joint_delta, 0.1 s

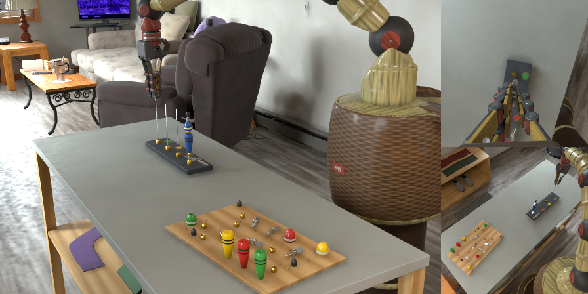R joints 41 47 12 57 0 64 30, 611 -509 204, 0 0 -100, -95 -31 0, 9. Torso joints 287. Base. Camera 1149 1339 628, -37 -88 -31, -92 39 -3

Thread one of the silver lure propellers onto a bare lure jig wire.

R500503502500500495499491 B500500500
